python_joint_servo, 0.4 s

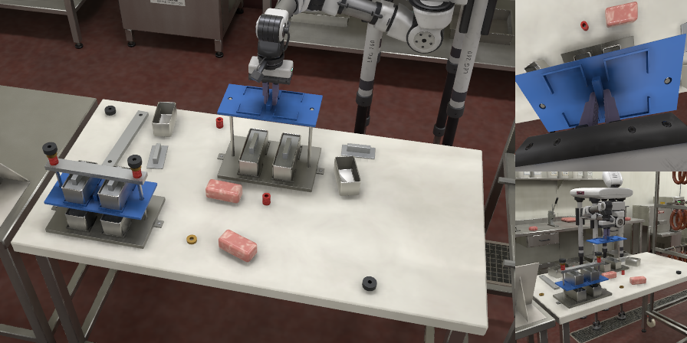R joints 92 105 -79 87 -76 102 -3, 610 -396 1044, 0 0 -100, 0 -100 0, 12. Torso joints 606. Base. Camera 2009 -109 2140, -70 -16 -69, -22 98 -1
arm.servo_j([1.609, 1.827, -1.371, 1.515, -1.319, 1.779, -0.047])
arm.gripper.move(0.012)
torso.move(0.606)
base.move(0.000, 0.000, 0.000)

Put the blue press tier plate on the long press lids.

arm.servo_j([1.613, 1.817, -1.379, 1.527, -1.326, 1.769, -0.043])
arm.gripper.move(0.000)
